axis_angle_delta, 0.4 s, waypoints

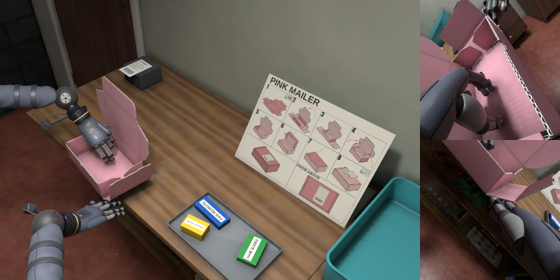R 454 -220 767, 8 1 -100, 98 19 8, 28, tips 55 104 74, 26 140 100, 5 153 102, -17 142 102, -40 123 85. L 654 -13 799, 21 -4 -98, 9 100 -2, 45, tips 15 -17 125, 24 -78 126, 6 -77 125, -10 -40 66, -22 -39 60. Base. Camera 160 -929 1750, 55 49 -67, 66 -75 0

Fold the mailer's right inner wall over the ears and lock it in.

right position: 1.0 -1.6 3.1; rotation: -0.05 0.22 0.97 16.5; gripper: 3.0; thumb: 0.0 0.0 0.0; index: 0.0 0.5 -0.5; middle: 0.0 0.0 0.0; ring: -0.1 0.3 -0.5
left position: -0.1 0.2 -1.1; rotation: 0.51 0.58 -0.63 0.9; gripper: 4.5; thumb: 0.2 0.0 -0.1; index: 0.1 0.0 0.0; middle: 0.0 0.0 0.0; ring: 0.0 0.0 0.0; little: 0.0 0.1 -0.1
base: 0.0 0.0 0.0
